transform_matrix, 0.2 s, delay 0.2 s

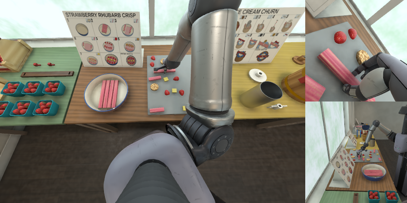R 487 -303 27, 0 0 -100, 93 -38 0, 11, tips 12 21 104, 13 53 105, 5 37 61, -8 34 54. Base. Head -26 67. Camera 103 -27 580, 35 -17 -92, -44 -90 0
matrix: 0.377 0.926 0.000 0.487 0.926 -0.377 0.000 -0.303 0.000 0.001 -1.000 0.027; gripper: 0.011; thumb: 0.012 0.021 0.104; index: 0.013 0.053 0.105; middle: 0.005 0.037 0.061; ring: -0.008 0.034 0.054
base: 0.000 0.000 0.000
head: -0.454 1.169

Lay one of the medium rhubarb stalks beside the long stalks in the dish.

matrix: 0.377 0.926 0.001 0.487 0.926 -0.377 0.000 -0.303 0.000 0.001 -1.000 0.040; gripper: 0.000; thumb: 0.014 0.034 0.101; index: 0.014 0.043 0.102; middle: 0.005 0.037 0.058; ring: -0.008 0.034 0.051
head: -0.454 1.167
